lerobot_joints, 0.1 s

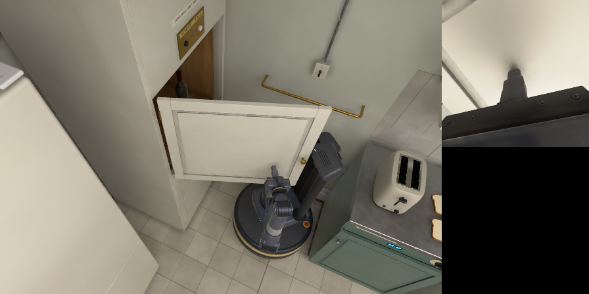R joints 124 -74 77 17 95 11, 168 47 164, -29 -95 -14, 93 -31 20, 0. Torso joints 134. Camera 671 627 1389, -20 -53 -82, -94 34 1
{"j1.pos": 124.0, "j2.pos": -73.9, "j3.pos": 77.2, "j4.pos": 17.1, "j5.pos": 94.8, "j6.pos": 10.7, "grip.pos": 0, "t1.pos": 134.2}

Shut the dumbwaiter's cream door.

{"j1.pos": 124.3, "j2.pos": -73.0, "j3.pos": 78.6, "j4.pos": 18.8, "j5.pos": 93.5, "j6.pos": 10.3, "grip.pos": 0, "t1.pos": 134.2}
